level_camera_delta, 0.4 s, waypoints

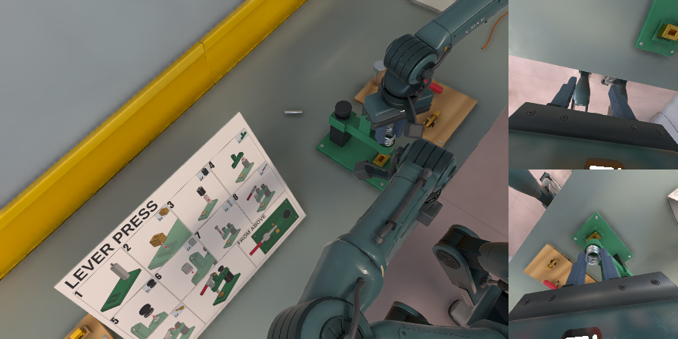R 179 718 468, 0 100 0, -95 0 -31, 26. L 173 732 283, 1 100 -1, 67 0 74, 60. Base. Camera 852, -11 87 49, 99 13 0

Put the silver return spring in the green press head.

R501501499499500499512 L500500500500500500500 B500500500
